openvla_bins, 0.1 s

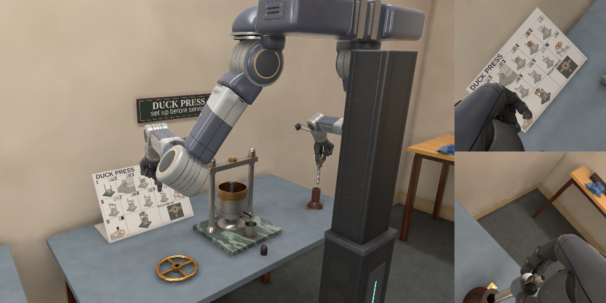R 444 45 1649, -2 96 28, 61 -21 76, 22, tips 15 28 124, 24 64 126, 6 65 125, -10 41 57, -22 41 52. L -242 116 1194, -2 96 28, 35 27 -90, 31, tips 15 -15 124, 15 -78 125, 7 -44 74, -10 -40 66, -21 -40 59. Base. Camera 740, 2 -96 -28

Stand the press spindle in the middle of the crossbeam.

127 110 122 128 127 128 19 128 127 128 128 128 128 128 128 128 127 128 128 128 128 128 128 128 128 128 128 128 83 128 128 128 128 128 128 128 128 128 128 128 128 128 128 128 128 128 128
